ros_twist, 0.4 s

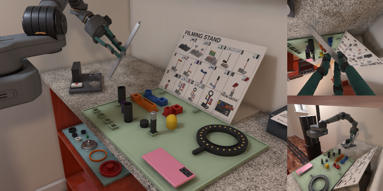R 572 189 1060, 30 -75 -58, 77 55 -31, 25. Camera -2 -810 1386, 52 74 -43, 82 -57 -1

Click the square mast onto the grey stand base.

twist: {linear: {x: -0.095, y: 0.161, z: 0.052}, angular: {x: -0.20, y: -0.76, z: 0.77}}
gripper: {position: 0.018}
